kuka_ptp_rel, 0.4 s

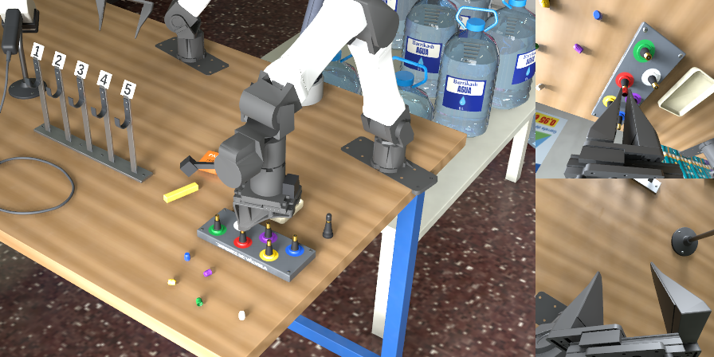R joints -51 -40 141 69 58 81, 240 -323 983, 50 21 -84, 70 -67 25, 75. L joints -5 21 93 66 90 114, 441 291 919, -1 0 -100, -88 -48 1, 9. Camera 1230 1158 1887, -56 -57 -60, -72 70 1

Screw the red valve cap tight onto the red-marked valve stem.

L: PTP_REL {A1 -0.58, A2 3.62, A3 -5.10, A4 1.16, A5 0.00, A6 -23.85}
L: GRIP(6.6)
